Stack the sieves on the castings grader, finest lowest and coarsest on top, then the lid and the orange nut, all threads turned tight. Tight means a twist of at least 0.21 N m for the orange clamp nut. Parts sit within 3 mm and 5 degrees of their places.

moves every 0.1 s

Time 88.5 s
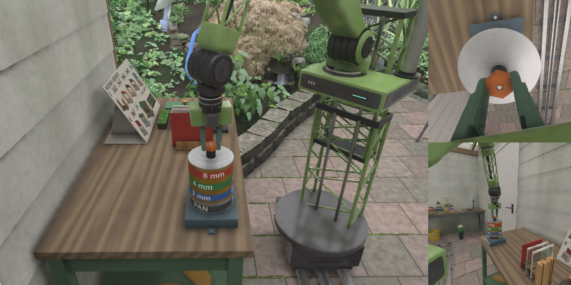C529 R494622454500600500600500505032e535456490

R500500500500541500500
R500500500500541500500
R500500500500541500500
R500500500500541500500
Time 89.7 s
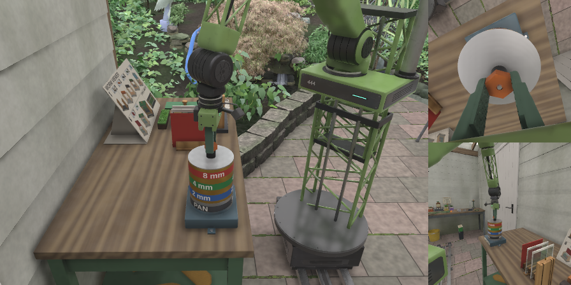C529 R494622454500600500483500401032e535456490

R500500500500541500500
R500500500500541500500
R500500500500541500500
R500500500500541500500
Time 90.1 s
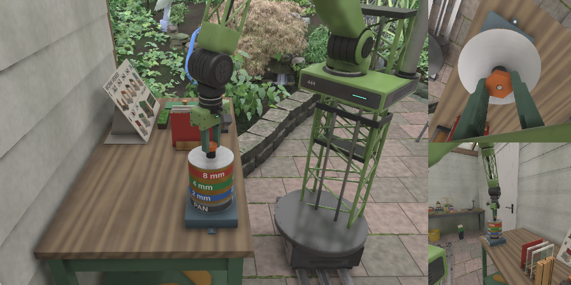C529 R494622454500600500429500429032e535456490

R500500500500541500500
R500500500500541500500
R500500500500541500500
R500501500500541500500
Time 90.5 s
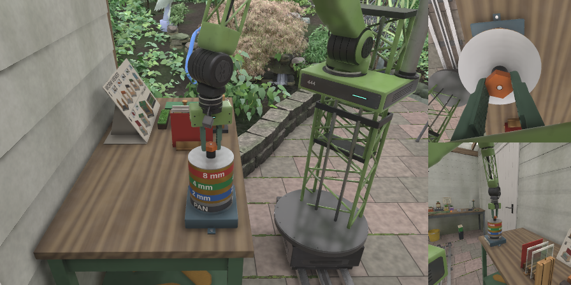C529 R494622454500600500401500483032e535456490

R500501500500540500500
R500501500500533500500
R500501500500523500500
R500501500500513500500
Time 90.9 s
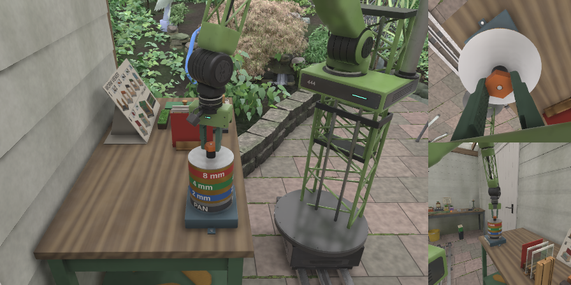C529 R494622454500600500407500536032e535457490

hold
hold
R500500500500502500520
hold
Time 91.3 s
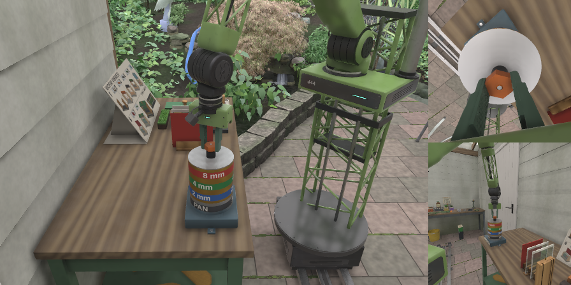C529 R494622454500600500408500539032e535457490

hold
hold
hold
hold
R500499500500500500504
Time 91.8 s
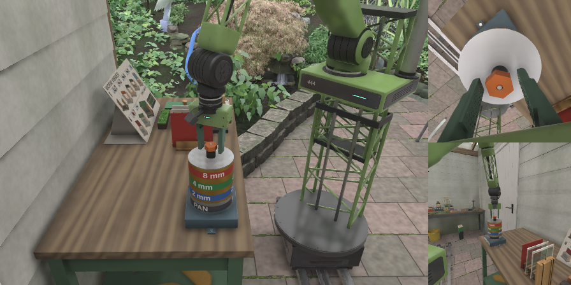C529 R494622454500600500409500541052e535457490

R500492500
R500482500500500500515
R504470503
R508463507500498500521
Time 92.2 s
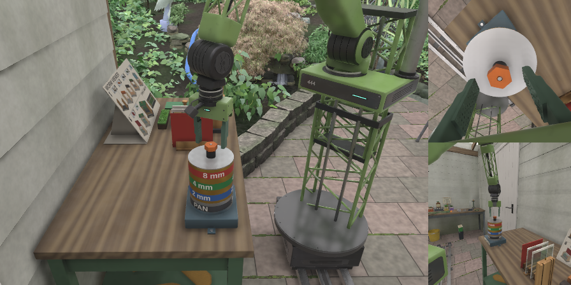C529 R494617454500600500409500541068e538451494

R515462514500495500500
R520464518500493500524
R522467519500493500500
R520471518500494500513
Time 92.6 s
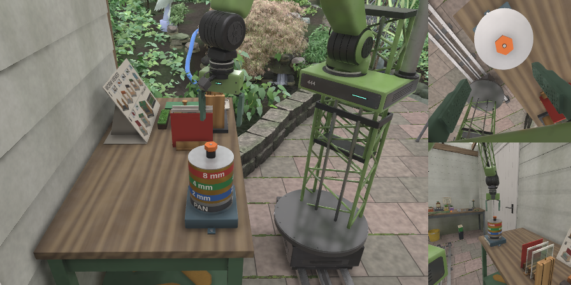C529 R502599461499600500405499532099e549438503

R515479514500495499500
R510486509
R504493504500499500500
hold
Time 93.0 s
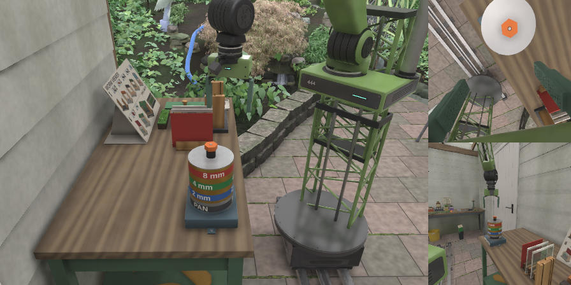C529 R507592466500600500404500528104e555432509

hold
hold
hold
hold
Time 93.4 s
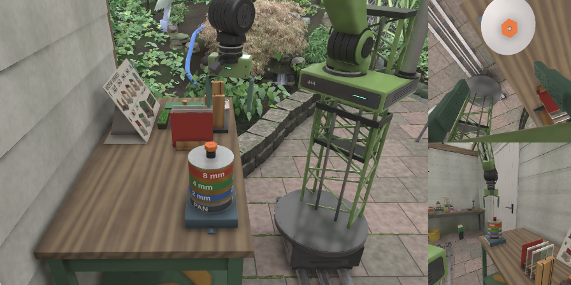C529 R507592466500600500404500528104e555432509

hold
hold
hold
hold
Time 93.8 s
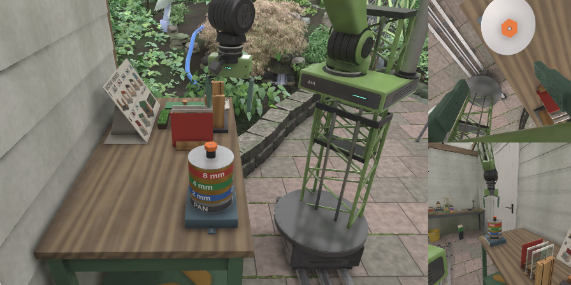C529 R507592466500600500404500528104e555432509

hold
hold
hold
hold
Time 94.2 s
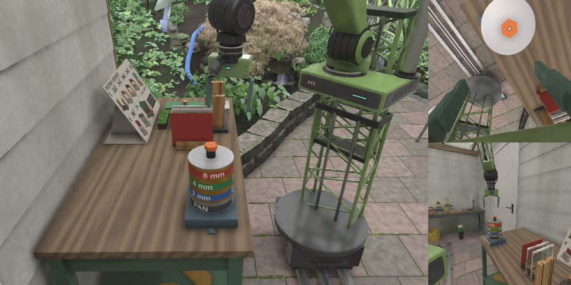C529 R507592466500600500404500528104e555432509

done
